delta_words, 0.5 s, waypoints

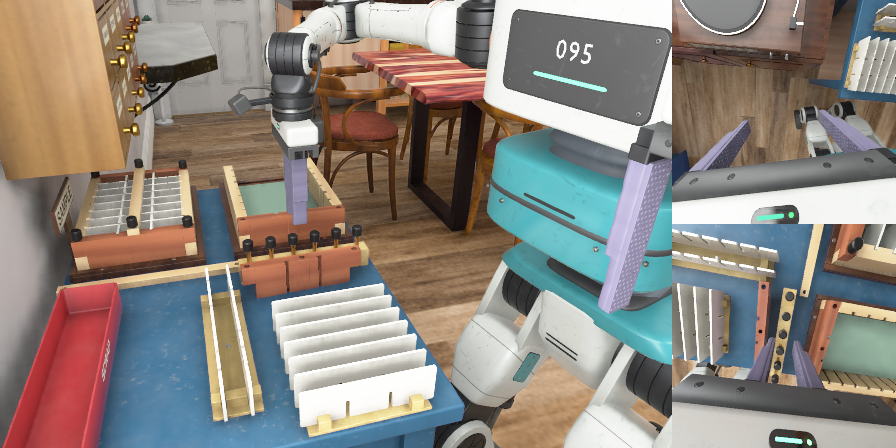R -66 404 811, 0 100 0, -30 0 96, 33. L 246 234 270, 0 100 0, -49 0 87, 128. Base. Camera 1263, 0 47 88, 100 0 0

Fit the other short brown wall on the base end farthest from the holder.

R right 10 down 28 near 52 ccw 1 L right 0 B500500500
